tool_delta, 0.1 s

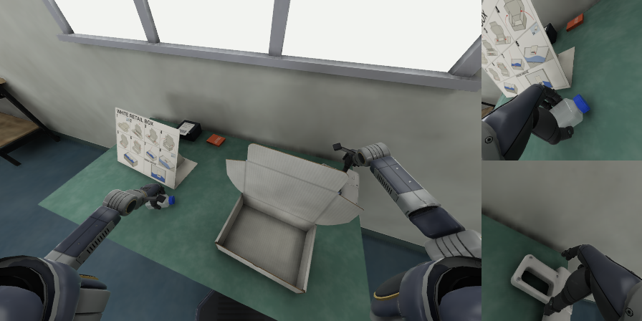R 487 583 480, 2 100 4, 52 -5 85, 96, tips 15 -12 123, 23 106 124, 6 106 126, -10 40 67, -22 38 62. L -364 663 348, 0 100 0, 7 0 -100, 43, tips 16 -17 125, 20 -75 125, 4 -75 125, -13 -74 122, -27 -72 109. Base. Head 0 48. Camera 1451, 0 75 67, 100 0 0

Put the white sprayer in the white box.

R500499518t500501500i500499500m500499499r500500499l501500498 L500500500500500500486t497479496i501511499m500506498r500503500l501501500 B500500500
